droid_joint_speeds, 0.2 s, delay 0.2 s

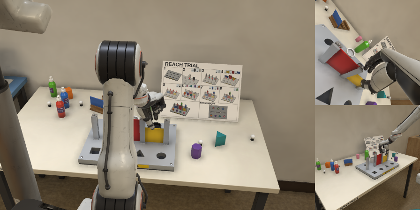R joints -15 16 121 -96 17 79, 653 102 910, 16 -25 -95, 97 23 10, 37, tips 21 38 177, 33 96 178, 9 95 178, -14 57 94, -30 56 85. Torso joints 505. Base. Camera -397 -233 1736, 80 24 -56, 30 -95 2

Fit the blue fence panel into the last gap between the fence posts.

[-0.01, -0.14, -0.05, 0.71, 0.06, -0.75, 0.73, 0.000, 0.000, 0.000, 0.000, 0.000, 0.000, 0.000, 0.000, 0.000, 0.000, 0.000, 0.000, 0.000, 0.000, 0.000, 0.000, 0.000, 0.000, 0.00]
